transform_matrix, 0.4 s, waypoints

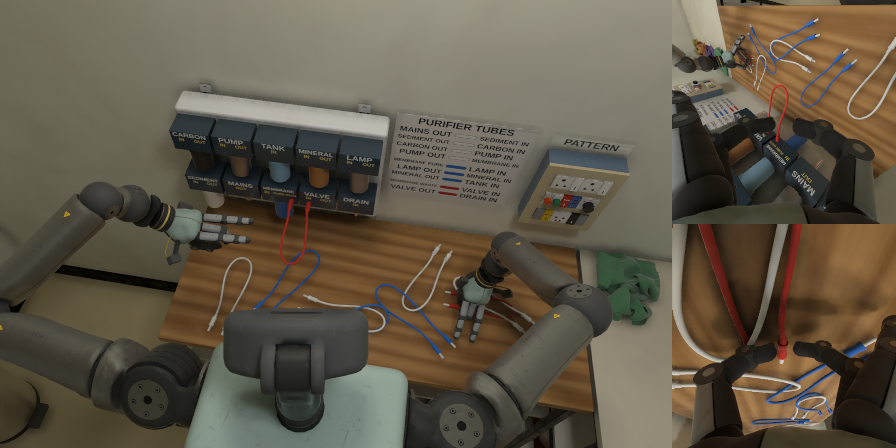R 536 -333 13, -11 23 -97, -99 -9 9, 17, tips 0 -17 127, 23 102 129, 0 17 130, -23 103 129. L 446 272 320, 14 -70 -70, -1 71 -70, 17, tips 0 19 129, 23 -101 131, 0 -17 131, -23 -101 131. Base. Camera -131 -68 1329, 56 8 -83, 16 -99 2
right matrix: 0.066 -0.992 -0.108 0.536 -0.970 -0.090 0.227 -0.333 -0.235 0.090 -0.968 0.013; gripper: 0.017; thumb: 0.000 -0.017 0.127; index: 0.023 0.102 0.129; middle: 0.000 0.017 0.130; ring: -0.023 0.103 0.129
left matrix: -0.991 -0.007 0.136 0.446 -0.100 0.711 -0.696 0.272 -0.092 -0.704 -0.705 0.320; gripper: 0.017; thumb: 0.000 0.019 0.129; index: 0.023 -0.101 0.131; middle: 0.000 -0.017 0.131; ring: -0.023 -0.101 0.131
base: 0.000 0.000 0.000

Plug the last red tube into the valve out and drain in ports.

right matrix: 0.062 -0.990 -0.127 0.534 -0.967 -0.091 0.237 -0.334 -0.247 0.108 -0.963 0.001; gripper: 0.006; thumb: 0.000 -0.012 0.129; index: 0.023 0.102 0.130; middle: 0.000 0.011 0.130; ring: -0.023 0.102 0.129
left matrix: -0.991 -0.008 0.135 0.448 -0.100 0.711 -0.696 0.271 -0.090 -0.703 -0.705 0.320; thumb: 0.000 0.018 0.129; index: 0.023 -0.103 0.129; ring: -0.023 -0.103 0.129
